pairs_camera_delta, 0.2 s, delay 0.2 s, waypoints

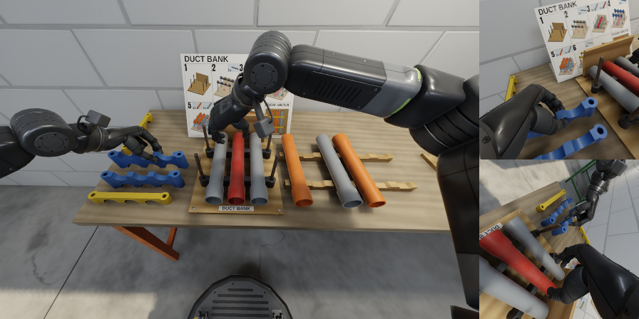R -19 -65 451, 19 32 93, -98 12 16, 50, tips 15 14 125, 24 80 126, 6 79 125, -10 41 63, -21 40 56. L -257 -15 490, 44 60 67, -4 75 -66, 13, tips 14 -32 126, 21 -60 126, 4 -60 125, -10 -40 66, -21 -39 60. Base. Head 1 39. Camera 449, 0 -65 -76

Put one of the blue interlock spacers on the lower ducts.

R: position x=+105 y=+12 z=+6 rotation rx=+4.7 ry=-1.5 rz=+0.6 grip=-1 thumb thumb_x=+0 thumb_y=+1 thumb_z=+0 index index_x=+0 index_y=+0 index_z=+0 middle middle_x=+0 middle_y=+0 middle_z=+0 ring ring_x=+0 ring_y=+0 ring_z=+2 little little_x=+0 little_y=+0 little_z=+2 | L: position x=+46 y=-66 z=-61 rotation rx=+0.2 ry=+0.1 rz=+0.0 grip=-13 thumb thumb_x=-1 thumb_y=-14 thumb_z=-4 index index_x=+0 index_y=+7 index_z=-2 middle middle_x=+1 middle_y=+9 middle_z=-4 ring ring_x=+0 ring_y=+0 ring_z=+0 little little_x=+0 little_y=+0 little_z=+0 | base forward=+1 left=-1 turn_left=+0.0 | head pan=-0.1 tilt=-0.1
